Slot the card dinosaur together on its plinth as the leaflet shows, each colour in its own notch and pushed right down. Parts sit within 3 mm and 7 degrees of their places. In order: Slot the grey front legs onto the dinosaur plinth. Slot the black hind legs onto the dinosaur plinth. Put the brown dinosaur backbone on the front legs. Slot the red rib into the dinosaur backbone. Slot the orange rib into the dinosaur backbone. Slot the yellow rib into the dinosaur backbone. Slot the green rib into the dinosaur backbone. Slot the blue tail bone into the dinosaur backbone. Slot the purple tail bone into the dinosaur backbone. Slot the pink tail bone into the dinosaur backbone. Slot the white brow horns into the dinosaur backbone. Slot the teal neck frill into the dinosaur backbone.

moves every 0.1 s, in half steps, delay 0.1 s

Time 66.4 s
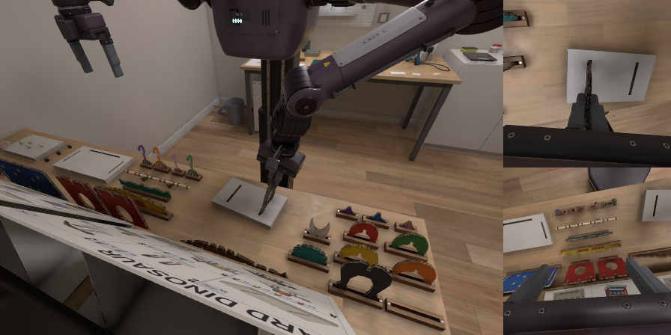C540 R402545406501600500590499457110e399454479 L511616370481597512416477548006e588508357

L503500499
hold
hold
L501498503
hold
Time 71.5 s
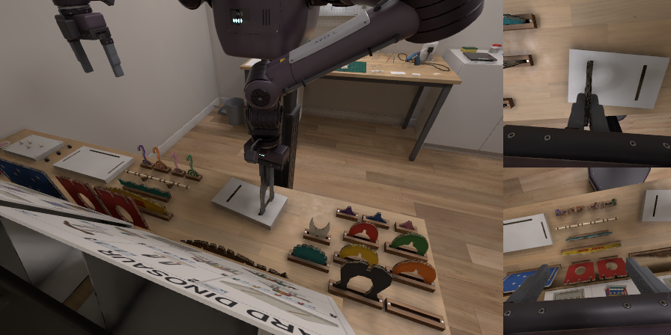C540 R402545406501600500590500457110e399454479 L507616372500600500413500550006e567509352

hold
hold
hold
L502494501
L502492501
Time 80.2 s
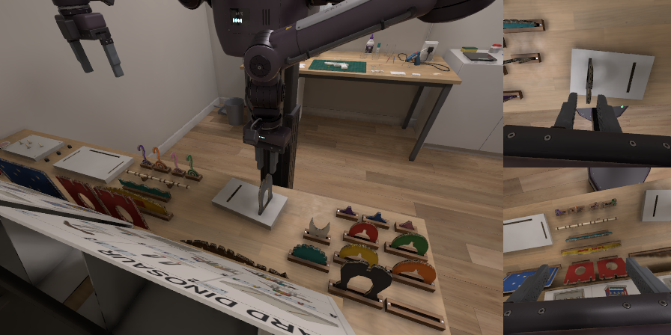C540 R402545406501600500590499457110e399454479 L507602371499600500412500548028e571504352

L544496447500466500500
L541502450500462500500e540496513
L538504455500462500500e532496511
L535502458500462500500
L534502460500462500500
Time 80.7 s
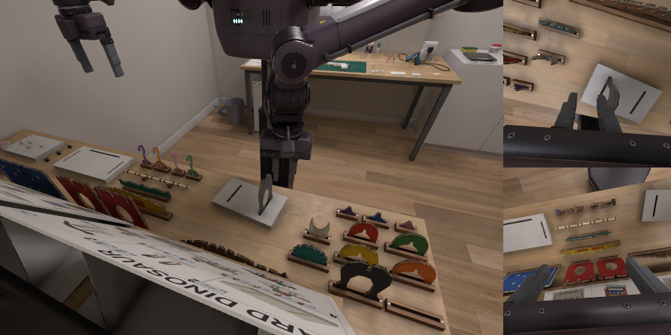C540 R402545406500600500590500457110e399454479 L518601357500600500401500516028e584501356

L535504458500464500500
L536504456500464500500
L535504458498462499500
L535504458498462499500
L535504458500464500500
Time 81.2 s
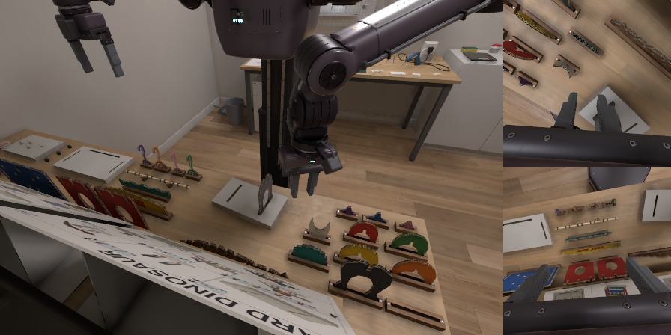C540 R402545406501600500590500457110e399454479 L527602345500600500402500479028e592502359

L535504458500464500500
L535506458500462500500
L535506458498462499500
L535504458498464499500
L533504458500464500500e502500501
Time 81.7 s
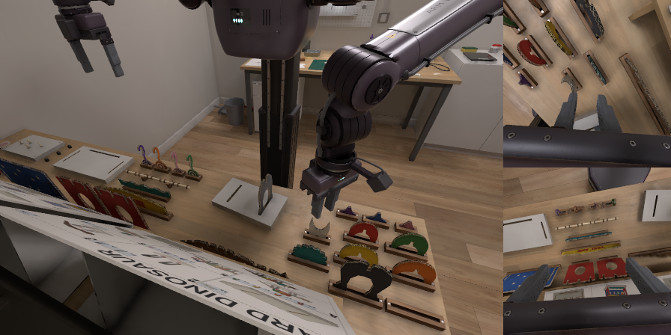C540 R402545406500600500590500457110e399454479 L537604333500600500416500446028e597504362

L533504458500462500500e497498497
L533504458498462499500
L534506460500464500500
L533506462500466500500
L530504465498468499500
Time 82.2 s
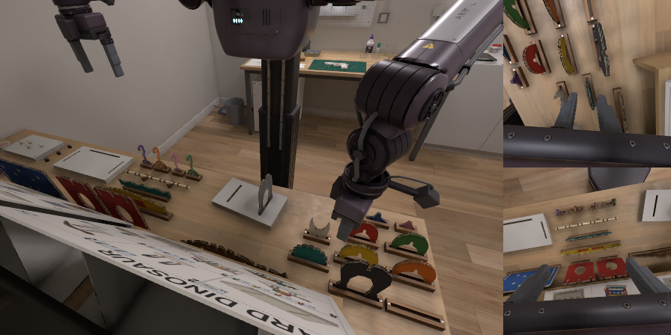C540 R402545406500600500590500457110e399454479 L546606321500600501440500420028e598504363

L526504470498472499500
L522502473500476500500
L522502473500480500500
L522502473500484500500
L521502476498490499500
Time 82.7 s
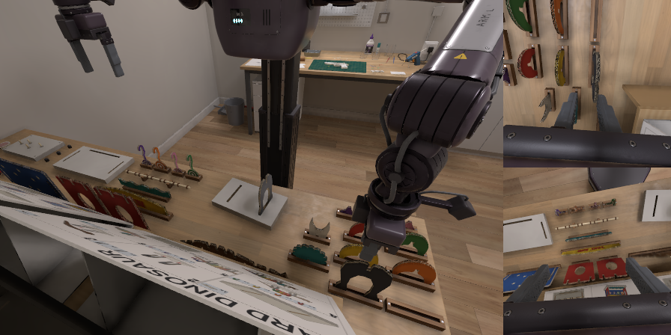C540 R402545406500600500590500457110e399454479 L553607312500600501461500408028e597506362

L516502483498494499500
hold
L502498501
hold
hold
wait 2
